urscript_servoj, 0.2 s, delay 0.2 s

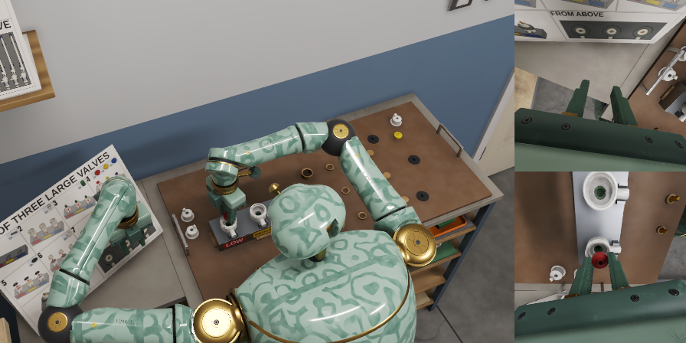R joints 127 -2 -96 86 -100 104 -52, 455 84 118, -3 0 -100, -97 -26 3, 24. L joints 123 73 -84 119 154 -134 111, 442 344 147, 0 0 -100, 22 -98 0, 35. Torso joints 177. Base. Camera -355 362 1348, 58 -26 -78, -40 -92 1
servoj([2.2161, -0.0398, -1.6733, 1.4935, -1.7383, 1.8064, -0.9022]) # right
rq_move(199) # right
servoj([2.1382, 1.2656, -1.4730, 2.0727, 2.6878, -2.3395, 1.9317]) # left
rq_move(174) # left
set_torso([0.177])
set_base([0.000, 0.000, 0.0000])

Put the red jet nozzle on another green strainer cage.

servoj([2.1929, -0.0651, -1.6982, 1.4253, -1.7104, 1.8352, -0.9663]) # right
rq_move(254) # right
servoj([2.1377, 1.2656, -1.4729, 2.0720, 2.6873, -2.3393, 1.9307]) # left
set_base([0.000, 0.000, -0.0001])
